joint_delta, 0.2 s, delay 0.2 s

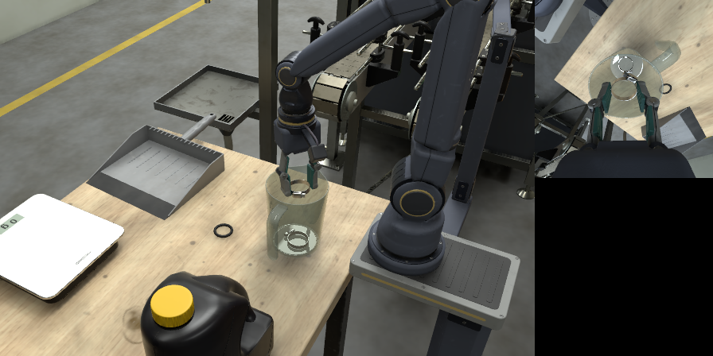R joints -16 -7 -17 138 -2 53 40, 325 -9 152, -7 0 -100, 64 77 -4, 41. Camera -18 732 782, 39 -70 -60, -88 -48 0

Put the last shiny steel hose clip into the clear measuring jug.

R512630492568556306437490
